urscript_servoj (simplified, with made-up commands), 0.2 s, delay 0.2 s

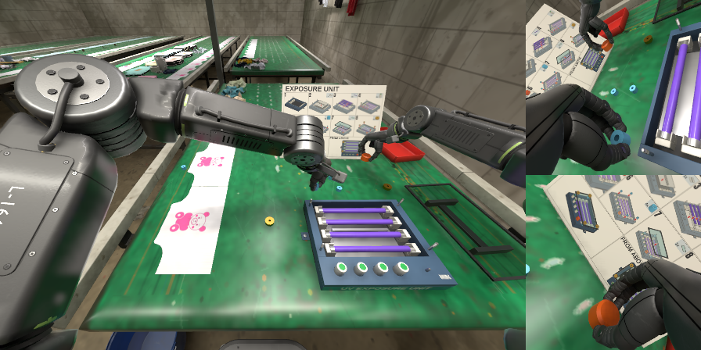R joints 106 51 -116 61 116 -47 -19, 662 -380 94, 1 0 -100, 94 35 0, 25, tips 13 19 104, 20 57 105, 5 56 105, -8 33 49, -18 33 44. L joints 117 4 -108 97 82 -49 62, 473 -144 132, 0 0 -100, -77 64 0, 10, tips 13 -27 104, 20 -48 105, 5 -49 105, -9 -36 47, -18 -35 42. Torso joints 594. Base. Head 0 42. Camera 138 -2 471, 74 0 -67, 0 -100 0
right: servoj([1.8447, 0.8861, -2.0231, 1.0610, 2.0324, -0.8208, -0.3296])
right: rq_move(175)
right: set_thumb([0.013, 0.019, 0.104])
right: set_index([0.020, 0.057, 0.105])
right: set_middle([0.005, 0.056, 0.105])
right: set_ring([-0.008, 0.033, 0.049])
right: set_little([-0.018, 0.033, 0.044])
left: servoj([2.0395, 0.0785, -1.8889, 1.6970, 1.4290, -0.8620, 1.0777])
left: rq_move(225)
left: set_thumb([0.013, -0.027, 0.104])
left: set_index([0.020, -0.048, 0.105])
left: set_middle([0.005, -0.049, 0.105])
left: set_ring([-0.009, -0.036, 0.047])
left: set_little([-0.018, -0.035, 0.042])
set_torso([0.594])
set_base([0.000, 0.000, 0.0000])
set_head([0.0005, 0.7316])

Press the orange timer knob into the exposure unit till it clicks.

right: servoj([2.0684, 1.2130, -2.0730, 1.5284, 1.9386, -0.9227, -0.3437])
right: rq_move(224)
right: set_thumb([0.014, 0.034, 0.101])
right: set_index([0.019, 0.051, 0.103])
right: set_middle([0.005, 0.049, 0.103])
right: set_ring([-0.008, 0.034, 0.047])
right: set_little([-0.018, 0.035, 0.043])
left: servoj([2.0398, 0.0784, -1.8886, 1.6961, 1.4299, -0.8623, 1.0767])
left: rq_move(255)
left: set_thumb([0.015, -0.040, 0.100])
left: set_index([0.018, -0.040, 0.102])
left: set_middle([0.005, -0.043, 0.103])
left: set_ring([-0.009, -0.036, 0.046])
set_base([0.000, 0.000, 0.0004])
set_head([-0.0017, 0.7315])
